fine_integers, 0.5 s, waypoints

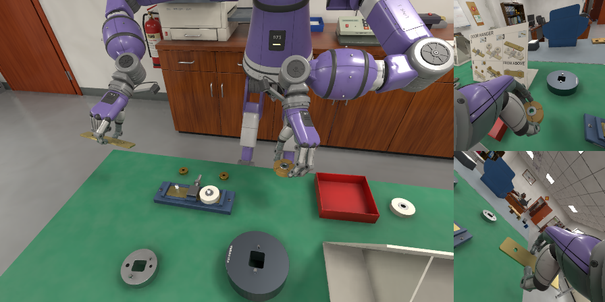R 477 -414 132, 38 -19 -91, 93 5 37, 17, tips 16 24 107, 17 67 108, 6 45 63, -10 43 56. L 462 65 114, 25 -27 -93, -74 -67 0, 45, tips 15 -15 124, 24 -76 125, 6 -76 125, -10 -43 56. Base. Camera 912 40 534, -74 -20 -65, -22 97 -5
47690,-41387,13249,19159,19294,1814,1720,1646,2412,10704,1713,6738,10805,612,4526,6252,-988,4297,5559,46221,6531,11387,26936,-11886,5113,4528,1461,-1548,12416,2368,-7571,12527,592,-7580,12490,-1003,-4266,5575,0,0,0

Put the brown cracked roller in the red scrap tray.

47672,-41379,13319,19160,19288,1798,167,1669,3037,10456,1849,5893,10426,615,4489,6289,-985,4259,5593,42568,23300,10039,28334,-8997,5525,3056,1761,-3248,12116,2269,-6448,12336,635,-6829,12329,-1001,-4270,5567,-3,1,0
